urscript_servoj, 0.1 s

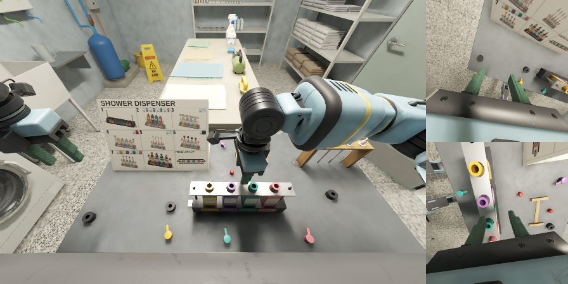R joints 116 30 -88 119 92 -92 -6, 395 -85 967, 1 -1 -100, 100 9 1, 49. L joints 127 76 -84 124 -77 103 -121, 381 357 1055, 1 -1 -100, 15 -99 1, 52. Torso joints 425. Base. Head 0 48. Camera 182 0 1333, 67 0 -74, 0 -100 0
servoj([2.0185, 0.5198, -1.5383, 2.0809, 1.5987, -1.6042, -0.1021]) # right
rq_move(140) # right
servoj([2.2251, 1.3233, -1.4702, 2.1645, -1.3457, 1.7902, -2.1205]) # left
rq_move(134) # left
set_torso([0.425])
set_base([0.000, 0.000, 0.0000])
set_head([-0.0005, 0.8380])

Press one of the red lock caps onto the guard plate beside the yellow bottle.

servoj([1.9758, 0.4914, -1.5588, 1.9235, 1.5428, -1.5817, -0.3891]) # right
rq_move(152) # right
